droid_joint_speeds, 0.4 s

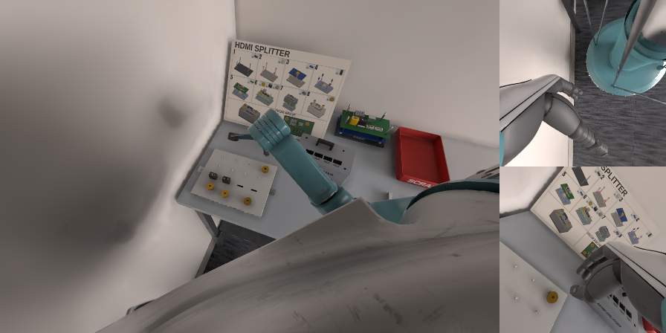R joints 11 12 -18 117 -20 -103 56, 425 -256 971, 0 -1 -100, 71 -70 0, 24, tips 15 27 124, 21 66 125, 4 66 125. L joints -34 12 -9 80 10 -49 7, -22 257 644, -71 0 -70, -70 3 71, 96, tips 15 12 123, 21 -106 124, 4 -106 125. Torso joints 436. Base. Head -26 57. Camera 95 -30 1479, 49 -23 -84, -43 -90 0

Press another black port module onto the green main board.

[0.17, -0.45, -0.49, -0.44, -0.41, -0.08, 0.35, 0.75, 0.000, 0.000, 0.000, 0.000, 0.000, 0.000, 0.000, 0.000, 0.000, 0.00, 0.00, 0.00, 0.01, 0.00, 0.00, 0.00, 0.00, 0.000, 0.000, 0.000, 0.000, 0.000, 0.000, 0.000, 0.000, 0.000, -0.001, 0.000, 0.000, 0.000, 0.00, 0.00]
